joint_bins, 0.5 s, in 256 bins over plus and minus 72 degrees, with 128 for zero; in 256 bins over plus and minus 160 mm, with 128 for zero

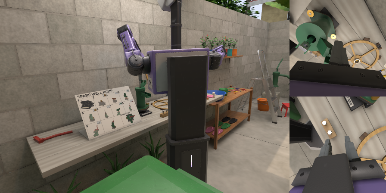R joints 107 46 54 122 -57 -46 -32, 381 -58 959, -11 49 -87, 98 21 0, 36. L joints 142 9 23 93 -8 -66 -64, 530 156 1072, -1 1 -100, 93 -36 -1, 0. Torso joints 821. Base. Camera -929 364 1282, 96 -16 -23, -17 -98 -5

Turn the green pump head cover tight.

128 128 128 128 128 128 128 99 128 127 128 128 128 128 129 0 128 128 128 128
